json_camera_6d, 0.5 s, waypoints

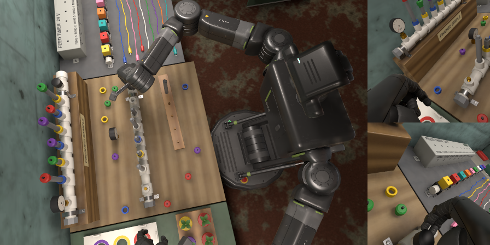R -220 -155 994, -1 27 96, -63 -75 21, 23, tips 13 27 124, 24 65 125, 7 66 125, -10 43 56, -22 42 51. L -92 352 759, 7 4 100, 95 31 -8, 26, tips 15 -19 124, 15 -76 125, 6 -44 74, -10 -41 66, -21 -40 59. Base. Camera 991, 0 -28 -96
{"right": {"position": [-0.220, -0.155, 0.994], "rotation": [-0.776, 0.604, -0.182, -0.631, -0.748, 0.206], "gripper": 0.023, "thumb": [0.013, 0.027, 0.124], "index": [0.024, 0.065, 0.125], "middle": [0.007, 0.066, 0.125], "ring": [-0.010, 0.043, 0.056], "little": [-0.022, 0.042, 0.051]}, "left": {"position": [-0.092, 0.352, 0.759], "rotation": [0.317, -0.948, 0.018, 0.945, 0.315, -0.084], "gripper": 0.026, "thumb": [0.015, -0.019, 0.124], "index": [0.015, -0.076, 0.125], "middle": [0.006, -0.044, 0.074], "ring": [-0.010, -0.041, 0.066], "little": [-0.021, -0.040, 0.059]}, "base": [0.000, 0.000, 0.000]}

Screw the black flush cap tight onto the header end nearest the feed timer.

{"right": {"position": [-0.220, -0.155, 0.994], "rotation": [-0.950, 0.299, -0.089, -0.312, -0.914, 0.260], "gripper": 0.008, "thumb": [0.021, 0.060, 0.111], "index": [0.022, 0.051, 0.120], "middle": [0.005, 0.049, 0.118], "ring": [-0.011, 0.044, 0.055], "little": [-0.021, 0.042, 0.051]}, "left": {"position": [-0.092, 0.352, 0.759], "rotation": [0.317, -0.948, 0.017, 0.945, 0.315, -0.085], "gripper": 0.026, "thumb": [0.015, -0.019, 0.124], "index": [0.015, -0.075, 0.125], "middle": [0.006, -0.044, 0.074], "ring": [-0.010, -0.041, 0.066], "little": [-0.021, -0.039, 0.059]}, "base": [0.000, 0.000, 0.000]}
